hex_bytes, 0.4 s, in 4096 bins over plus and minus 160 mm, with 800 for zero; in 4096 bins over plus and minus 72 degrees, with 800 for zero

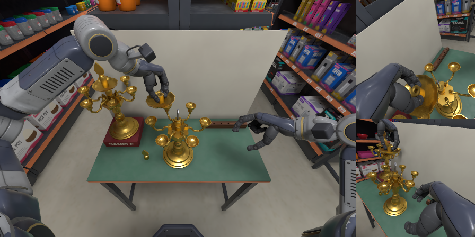R 213 381 269, -53 85 -6, -40 -18 90, 56, tips 15 12 124, 24 82 125, 7 83 126, -10 41 66, -21 39 60. L -61 300 385, 17 98 -10, -50 0 -87, 17, tips 15 -29 124, 24 -60 125, 7 -62 126, -10 -42 56, -22 -42 51. Base. Head 0 47. Camera 671, 0 73 68, 100 0 0

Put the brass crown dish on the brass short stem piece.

8008008008008008006AC8008008008008008008008008008008008008008008008E47A485F8047EE801F8F800800800800800800800800800800800800800800800800800800800800
